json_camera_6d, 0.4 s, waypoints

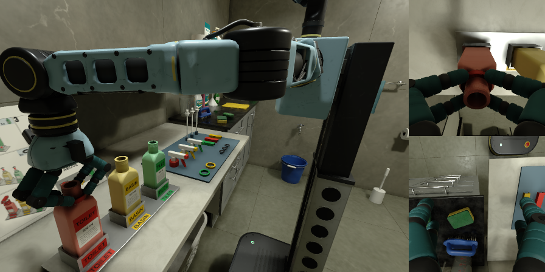R 233 -266 1127, -3 94 34, -43 29 -86, 112, tips 19 -66 131, 19 66 131, -19 66 131, -19 -66 131. L -240 118 344, -3 94 33, 40 -30 87, 17, tips 19 16 109, 19 -17 109, -19 -18 109, -19 17 109. Base. Camera 376, 4 -94 -34
{"right": {"position": [0.233, -0.266, 1.127], "rotation": [0.903, 0.173, -0.393, -0.427, 0.290, -0.856], "gripper": 0.112, "thumb": [0.019, -0.066, 0.131], "index": [0.019, 0.066, 0.131], "middle": [-0.019, 0.066, 0.131], "ring": [-0.019, -0.066, 0.131]}, "left": {"position": [-0.240, 0.118, 0.344], "rotation": [-0.918, -0.157, 0.364, 0.395, -0.295, 0.870], "gripper": 0.017, "thumb": [0.019, 0.016, 0.109], "index": [0.019, -0.017, 0.109], "middle": [-0.019, -0.018, 0.109], "ring": [-0.019, 0.017, 0.109]}, "base": [0.000, 0.000, 0.000]}

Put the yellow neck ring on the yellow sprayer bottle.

{"right": {"position": [0.233, -0.266, 1.127], "rotation": [0.903, 0.174, -0.392, -0.427, 0.290, -0.856], "gripper": 0.112, "thumb": [0.019, -0.066, 0.131], "index": [0.019, 0.066, 0.131], "middle": [-0.019, 0.066, 0.131], "ring": [-0.019, -0.066, 0.131]}, "left": {"position": [-0.240, 0.119, 0.344], "rotation": [-0.918, -0.157, 0.364, 0.395, -0.296, 0.870], "gripper": 0.034, "thumb": [0.019, 0.025, 0.109], "index": [0.019, -0.026, 0.109], "middle": [-0.019, -0.026, 0.109], "ring": [-0.019, 0.025, 0.109]}, "base": [0.000, 0.000, 0.000]}
